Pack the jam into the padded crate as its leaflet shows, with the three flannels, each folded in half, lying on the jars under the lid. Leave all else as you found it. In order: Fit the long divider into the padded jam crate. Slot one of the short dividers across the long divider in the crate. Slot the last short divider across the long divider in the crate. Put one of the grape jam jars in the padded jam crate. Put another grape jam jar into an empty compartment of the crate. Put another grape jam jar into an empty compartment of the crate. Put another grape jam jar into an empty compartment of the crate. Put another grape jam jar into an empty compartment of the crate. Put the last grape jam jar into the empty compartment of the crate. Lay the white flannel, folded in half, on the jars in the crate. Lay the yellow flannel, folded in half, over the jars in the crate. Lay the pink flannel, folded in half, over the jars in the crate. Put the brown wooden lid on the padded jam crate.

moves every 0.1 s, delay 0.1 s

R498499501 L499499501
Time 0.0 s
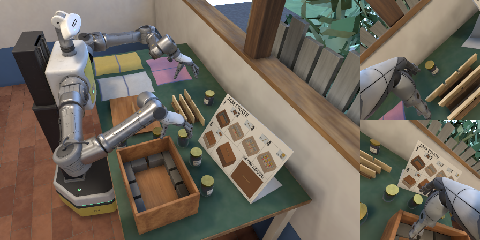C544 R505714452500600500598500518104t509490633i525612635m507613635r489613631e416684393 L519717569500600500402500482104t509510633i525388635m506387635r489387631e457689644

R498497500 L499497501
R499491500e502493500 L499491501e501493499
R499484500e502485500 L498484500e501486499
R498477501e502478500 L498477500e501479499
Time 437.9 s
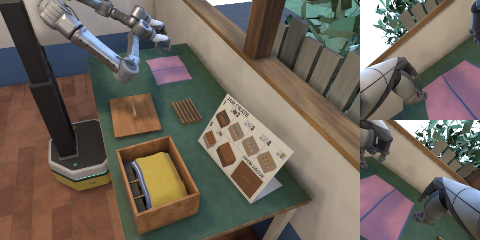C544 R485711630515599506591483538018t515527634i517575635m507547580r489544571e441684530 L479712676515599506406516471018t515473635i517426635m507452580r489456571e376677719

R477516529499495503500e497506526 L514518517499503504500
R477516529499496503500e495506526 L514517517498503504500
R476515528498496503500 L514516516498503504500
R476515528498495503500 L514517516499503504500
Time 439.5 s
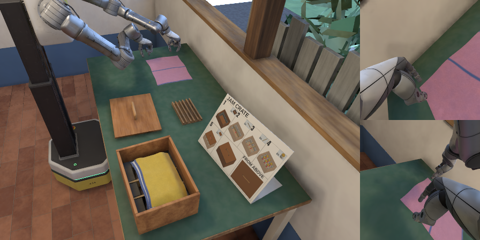C544 R449743677497600497580504560019t515526634i517575635m507547580r489544571e428691573 L500747701493600499401493486018t515473635i517425635m507452580r489456571e393671708

R497522504 L500514499
R498518501500500500500 L500512499501500500500
R498514501 L499510499
R499510501 L499506499
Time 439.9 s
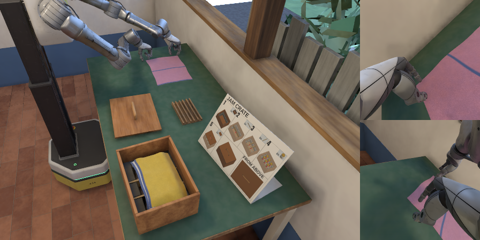C544 R448753679497600497580504560019t515526634i517575635m507547580r489544571e424693576 L501754701492600499401492485018t515473635i517425635m507452580r489456571e395673703

R499506500 L499504499
R499502499
hold
hold
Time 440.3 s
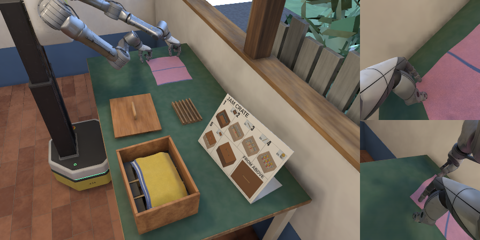C544 R448756680497600497580504560019t515526634i517575635m507547580r489544571e423693577 L501756702492600499401492485018t515473635i517425635m507452580r489456571e396674701

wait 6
R500499498 L499498497
hold
hold
hold
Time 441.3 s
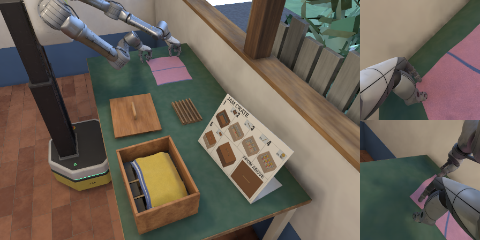C544 R448756679497600497580504560019t515526634i517575635m507547580r489544571e423693577 L501756701493600499401492485018t515473635i517425635m507452580r489456571e396674701

R500500499 L498500498
R500502498 L498501497
R501503498 L498502496
R501503498 L498502496
hold
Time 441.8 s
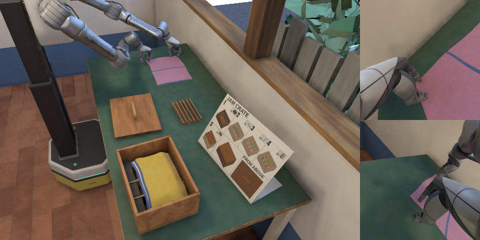C544 R448757679497600497580504560019t515526634i517575635m507547580r489544571e422694577 L501757701493600499401492485018t515473635i517425635m507452580r489456571e396675700

hold
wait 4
R499500499 L498499499
hold
R499500499 L499500499
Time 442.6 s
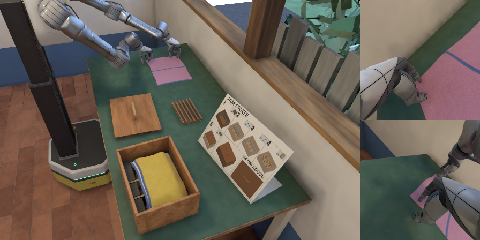C544 R448758679497600497580504560019t515526634i517575635m507547580r489544571e422694577 L501758700493600499401492485018t515473635i517425635m507452580r489456571e396675700

R500500499
R500501499
hold
Li500499501
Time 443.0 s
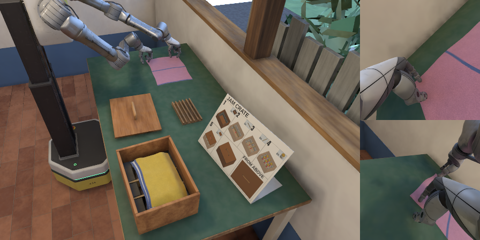C544 R449758679497600498580504560018t515526634i517574635m507547580r489544571e422694577 L501758700493600499401493485018t515473635i517426636m507452580r489456571e396675700

hold
Ri499501501 Li499498500
hold
R497501498i499502501 L496499499
R493501496 L490499502
R490501495 L486499504
R489501495i501499500 L485499506
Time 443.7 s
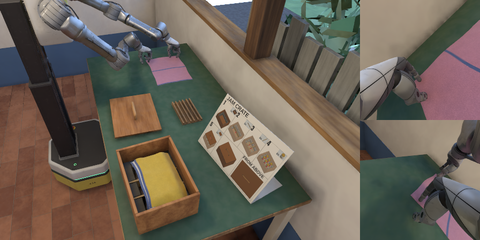C544 R447758679497600498580503560021t515526634i515579636m507547580r489544571e422694576 L499758701493600499401493485020t515474635i516423635m507452580r489456571e394676701

R489501495i501495499 L485499505499499501500
R489501494i502494499 L485499505
R490501494i502493499 L486499504i500502500
R490500495i501493499 L486499505500499500500
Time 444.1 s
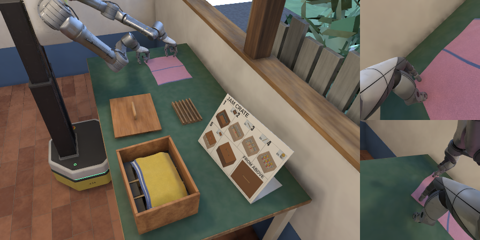C544 R443758677498600498580503560021t515526634i516579636m507547580r489544571e420696574 L493758703492600498402492484020t515474635i516423635m507452580r489456571e388677707

R490500495 L486499505i500503500
R490501495i501494499 L486499505
R491500495i501495499 L486499504i500502500
R491500495 L486499504500499500500
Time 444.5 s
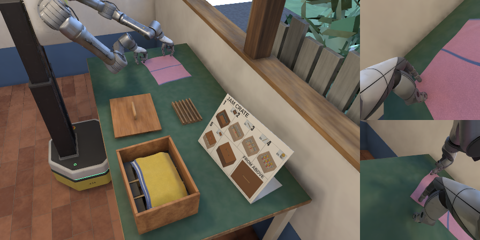C544 R439758676497600498580503560019t515526634i516576635m507547580r489544571e419698573 L487758706492600498402492484018t515474635i516425636m507453580r489456571e383678712

R491500496 L486500504
R491500496 L486500504
R492500496 L486500504500499501500i500499500
R492500495 L486500504
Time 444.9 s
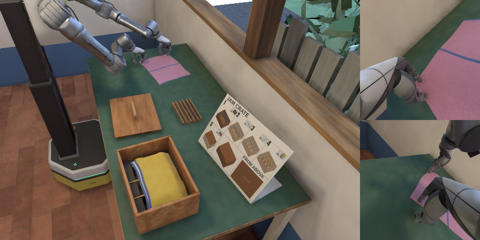C544 R436758675497600498580504560018t515526634i517574635m507547580r489544571e418699572 L482758708493600498402493483018t515474635i516426636m507453580r489456571e377679716

R492500495 L486500505
R492500495i500497499 L485500504500499500500
R492500495i499497500 L485499504
R492500495 L485499503500499500500
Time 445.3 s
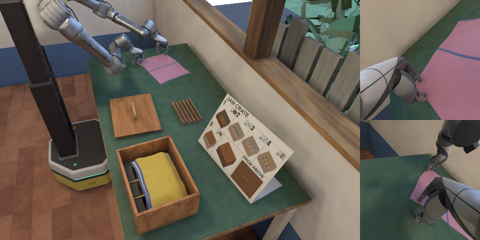C544 R433758673497600498580504560019t515526634i517575635m507547580r489544571e416700570 L476758710493600498402492481019t515474635i517425636m507452580r489456571e372680719

R493500495i500497500 L486500503500499500500
R493500495 L486500503
R493500495 L486500503500499501500
R494500495 L487500503
